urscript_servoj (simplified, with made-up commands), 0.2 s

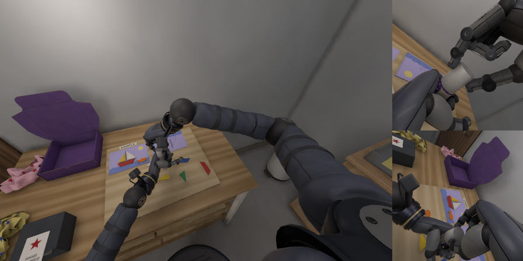R joints 67 30 -68 111 62 -71 20, 488 3 195, 0 0 -100, 57 82 0, 12, tips 15 28 124, 15 65 125, 7 45 63, -10 43 56, -22 42 51. L joints 6 16 -37 104 31 -14 76, 501 -63 131, 17 -98 -6, -98 -18 4, 6, tips 15 -12 124, 19 -31 79, 6 -34 70, -9 -30 65, -27 -85 109. Torso joints 699. Base. Camera 128 -26 633, 67 -22 -71, -32 -95 0
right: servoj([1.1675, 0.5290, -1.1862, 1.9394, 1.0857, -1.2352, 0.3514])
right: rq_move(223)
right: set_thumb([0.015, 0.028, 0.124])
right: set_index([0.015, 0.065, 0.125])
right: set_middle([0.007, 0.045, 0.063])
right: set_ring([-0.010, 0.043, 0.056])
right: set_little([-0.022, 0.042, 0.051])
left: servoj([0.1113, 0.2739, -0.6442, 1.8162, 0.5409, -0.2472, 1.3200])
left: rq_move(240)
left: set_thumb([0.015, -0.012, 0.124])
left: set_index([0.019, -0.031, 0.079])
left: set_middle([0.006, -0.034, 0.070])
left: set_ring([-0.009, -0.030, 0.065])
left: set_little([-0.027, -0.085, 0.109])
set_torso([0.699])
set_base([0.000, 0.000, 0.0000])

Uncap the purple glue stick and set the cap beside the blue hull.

right: servoj([1.1863, 0.5311, -1.1879, 1.9418, 1.1011, -1.2381, 0.3568])
right: rq_move(255)
right: set_thumb([0.018, 0.054, 0.115])
right: set_index([0.019, 0.040, 0.115])
right: set_ring([-0.010, 0.043, 0.057])
left: servoj([0.1098, 0.2727, -0.6445, 1.8144, 0.5397, -0.2464, 1.3191])
left: rq_move(232)
left: set_index([0.019, -0.033, 0.074])
left: set_middle([0.006, -0.038, 0.066])
left: set_ring([-0.010, -0.034, 0.061])
left: set_little([-0.028, -0.085, 0.109])
set_base([0.000, 0.000, 0.0004])
